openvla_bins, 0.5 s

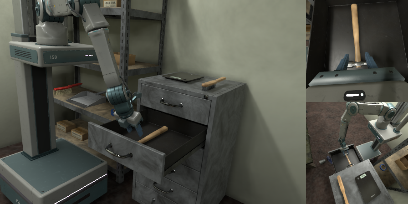R -79 128 1017, 24 70 67, 82 22 -52, 50. Camera 509, 7 -95 -29

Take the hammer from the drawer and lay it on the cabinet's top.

134 165 151 128 128 128 116
